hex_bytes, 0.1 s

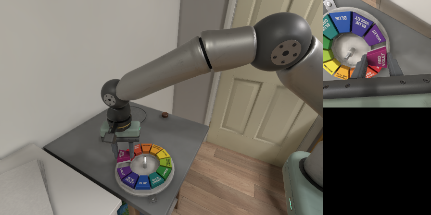R -114 413 387, 0 100 0, -100 0 -4, 39. Base. Camera 1302, 1 51 86, 100 -3 0

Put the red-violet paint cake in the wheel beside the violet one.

80280880780E813812ABA800800800
